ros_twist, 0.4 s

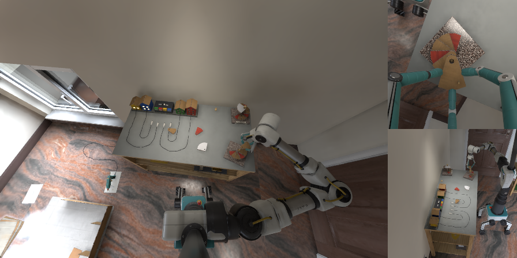R 440 -365 148, 0 0 -100, 98 -22 0, 40, tips 0 -27 199, 23 13 199, -22 13 198. Base. Camera 143 -11 964, 46 0 -89, -2 -100 -1

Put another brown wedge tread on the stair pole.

twist: {linear: {x: 0.000, y: 0.000, z: -0.060}, angular: {x: 0.00, y: 0.00, z: 0.00}}
gripper: {position: 0.025}
thumb: {thumb_x: 0.000, thumb_y: 0.000, thumb_z: 0.000}
index: {index_x: 0.000, index_y: 0.000, index_z: 0.000}
middle: {middle_x: 0.000, middle_y: 0.000, middle_z: 0.000}
cmd_vel: {linear: {x: 0.000, y: 0.000}, angular: {z: 0.000}}
